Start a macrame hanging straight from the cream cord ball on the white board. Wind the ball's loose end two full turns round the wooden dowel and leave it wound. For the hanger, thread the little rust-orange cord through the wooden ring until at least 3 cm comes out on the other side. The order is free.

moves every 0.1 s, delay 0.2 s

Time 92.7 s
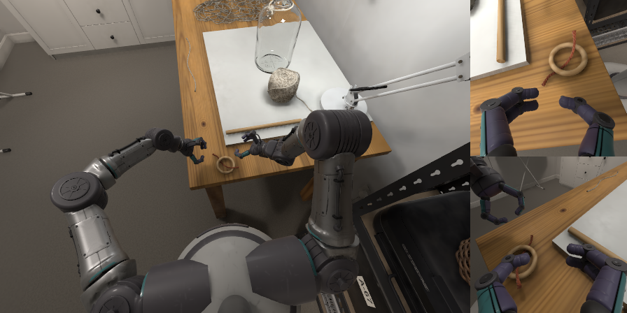C562 R504644338430550551556495583032t500477584i508521585m492520585e541571295 L470652333563576519498526403020t500517584i508485585m492485585e412606279

R521490517498518499500 L487494492498487496500
R521490517497518499500t500502500 L487494493498488496500
R521490517497518500500t500504500e495494493 L487494493498488496500
R521490517497518500500t500501499i500498499m500498499 L487494493497487495500
R522491518498517500500t500501499i500497499 L486494493497487495500
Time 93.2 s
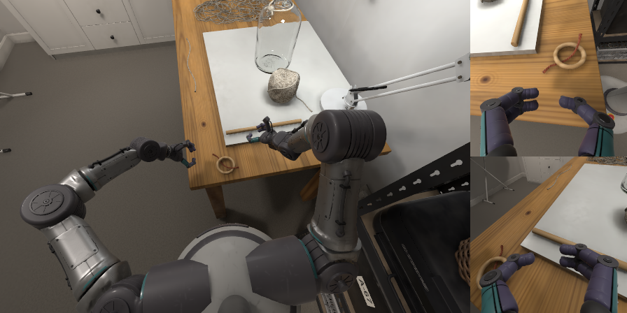C562 R516639348451554568581498559024t500481584i508516585m492516585e540567291 L463649329563571531523521405020t500517584i508485585m492485585e404604271

R525493520498518500500i500499500m500501500 L487493493498487496500
R531498523500517502500t500502500i500501500 L487494493498488496500
R537506526503514504500t500501501m500501501 L487494493498488495500
R541511528504512504500e517521518 L487494493498487496500
R542512529505511504500e518524517 L487494493497487496500
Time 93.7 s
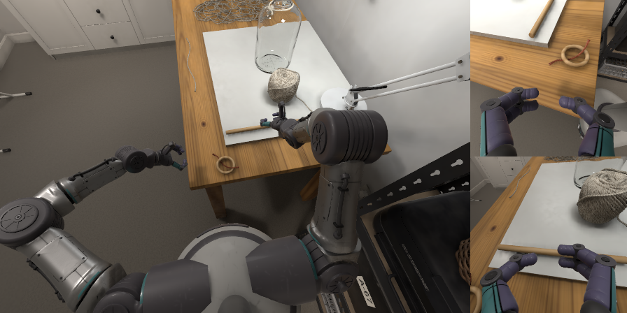C562 R531636360473555579595502531021t500483583i508515585m492516584e543569293 L455646326560567543546514413020t500517584i508485585m492485585e399600263

R542512528506511505500e520526516 L487494493497488496500
R542513528505512506500 L488494493498489496500
R540512527505511505500 L489495494498489496500
R537511525505510504500 L490495495498490497500e495500488
R533509522504509504500 L492496495499492497500e496500489
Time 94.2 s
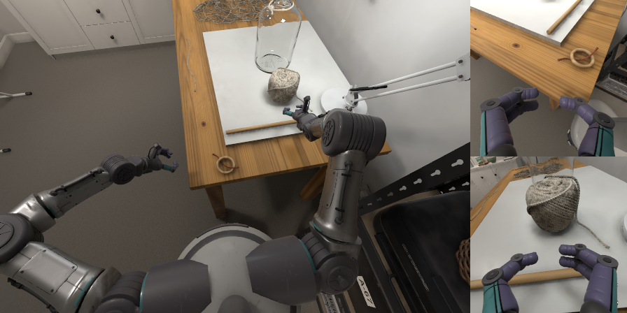C562 R554643375487545588599509510021t500483584i508516584m492516585e554584301 L448642322554565553566506425020t500517584i508485585m492485585e396596255

R528508519503508503500 L493497496499493498500e497499491
R523506515503507503500 L494497497499494498500e498499493
R517505512502505502500 L495497497499496498500
R511503507501503501500 L497498498500497499500
hold
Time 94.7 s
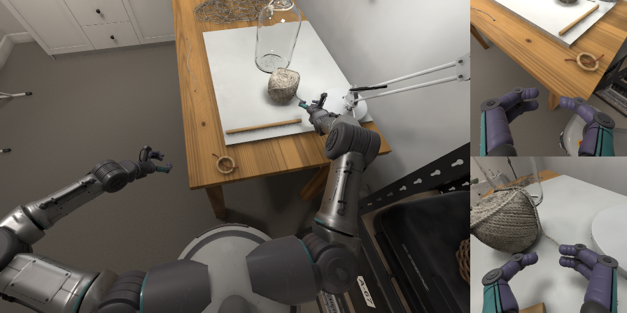C562 R570647385498539592599515496021t500483584i508516584m492516585e560597304 L444640320550564559576500435020t500517584i508485585m492485585e394596250

L500500500500500500500
hold
hold
R500501501t500501500m500499500
R500508507497500500500t500504500i500496500m500496500
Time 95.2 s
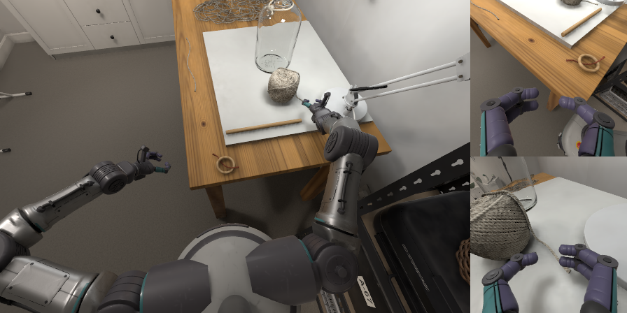C562 R572648387499539592599516494021t500483584i508516584m492516585e561598304 L444640320549564559577500436020t500517584i508485585m492485585e394596250

R502515512493500500500t500505500i500495500m500495500
R504518511493500500500m500495500
R505519508495501500500t500503500i500495500m500495500
R503517504497501500500t500503500i500495500m500495500
R500513501t500503500i500495501
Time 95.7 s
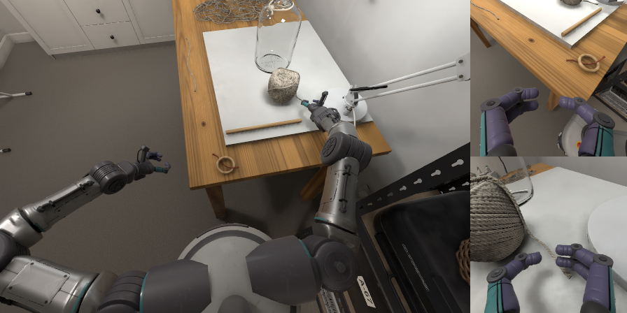C562 R573655391499546589599515493012t500488584i508511585m492511585e562611305 L444640320549564559577500436020t500517584i508485585m492485585e394596250

R499507500t500503499i500497500
R501502499t500500499i500499499m500498499
R501501494t500501499i500498499m500497499
R501501488t500502500i500499500m500500501
R499500483t500502499i500499500m500499500
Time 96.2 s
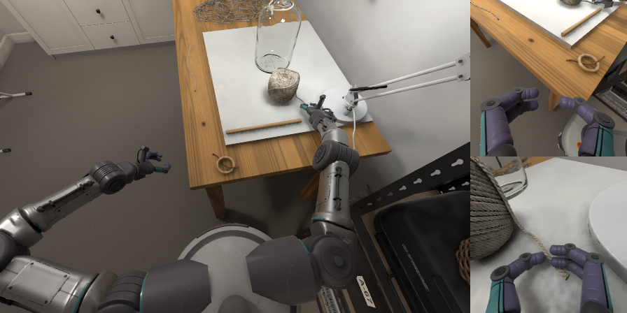C562 R574659392500547588599515492004t500491584i508507585m492506585e561615306 L444640320549564559577500436020t500517584i508485585m492485585e394596250

R500500479t500502499i500498499
R503500477t500501501i500501501m500502501
R503500477t500500501m500503501
R502500478i500501501
R502500477m500503501
